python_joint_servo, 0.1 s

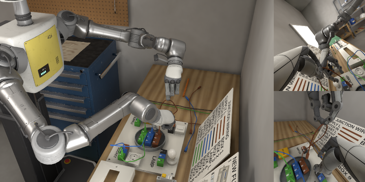R joints 56 38 -56 97 69 -55 32, 671 -18 170, -25 29 -93, 80 61 -2, 16, tips 15 28 135, 17 73 136, 6 47 80, -11 43 71. L joints 60 41 -42 95 94 -56 -25, 694 24 290, 7 -33 -94, -20 92 -34, 0, tips 19 -46 123, 20 -58 124, 7 -49 67, -11 -46 60. Torso joints 800. Base. Camera 912 -895 966, -30 77 -56, 94 35 -3
right.servo_j([0.975, 0.670, -0.972, 1.695, 1.206, -0.956, 0.560])
right.gripper.move(0.016)
right.move_thumb(0.015, 0.028, 0.135)
right.move_index(0.017, 0.073, 0.136)
right.move_middle(0.006, 0.047, 0.080)
right.move_ring(-0.011, 0.043, 0.071)
left.servo_j([1.039, 0.709, -0.731, 1.662, 1.636, -0.984, -0.440])
left.gripper.move(0.000)
left.move_thumb(0.019, -0.046, 0.123)
left.move_index(0.020, -0.058, 0.124)
left.move_middle(0.007, -0.049, 0.067)
left.move_ring(-0.011, -0.046, 0.060)
torso.move(0.800)
base.move(0.000, 0.000, 0.000)

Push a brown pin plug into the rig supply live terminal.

right.servo_j([0.987, 0.635, -0.981, 1.698, 1.219, -0.990, 0.612])
right.gripper.move(0.020)
right.move_thumb(0.015, 0.026, 0.135)
right.move_index(0.017, 0.075, 0.136)
left.move_thumb(0.021, -0.062, 0.115)
left.move_index(0.022, -0.041, 0.115)
left.move_middle(0.007, -0.048, 0.068)
